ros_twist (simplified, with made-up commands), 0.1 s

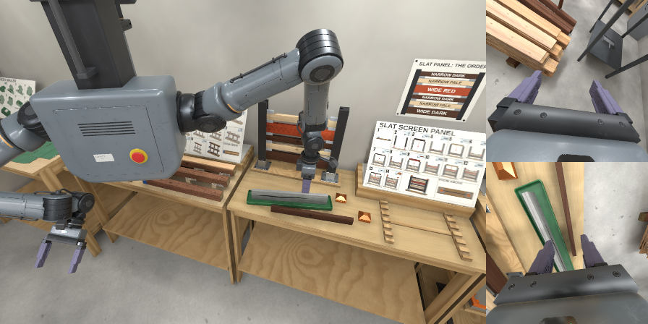R 86 -593 173, 0 0 -100, -96 29 0, 52. L -190 273 131, -78 22 -59, 11 97 22, 94. Base. Camera -659 -335 840, 81 -1 -58, -4 -100 -4

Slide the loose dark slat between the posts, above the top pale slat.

right_twist: {linear: {x: -0.018, y: -0.030, z: -0.092}, angular: {x: 0.00, y: 0.00, z: 0.00}}
right_gripper: {position: 0.034}
left_twist: {linear: {x: 0.000, y: 0.000, z: 0.000}, angular: {x: 0.00, y: 0.00, z: 0.00}}
left_gripper: {position: 0.094}
cmd_vel: {linear: {x: 0.000, y: 0.000}, angular: {z: 0.00}}
